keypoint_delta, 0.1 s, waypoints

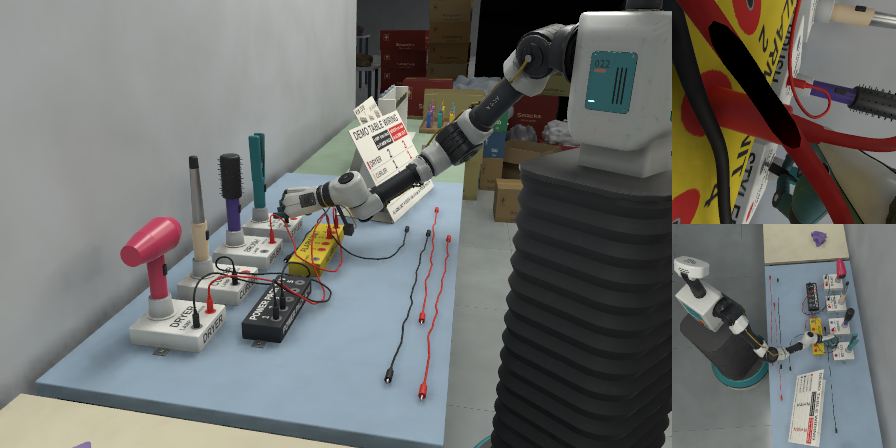R -140 514 1483, -48 47 74, -85 -4 -53, 0, tips 17 36 106, 18 58 107, 6 45 62, -10 43 56, -22 42 50. Base. Camera 1379, 0 34 94, 100 0 0

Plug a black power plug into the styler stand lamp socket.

R500499500504499502496499498t503515492i503485490m500500500r500500500l500500500 B500500500
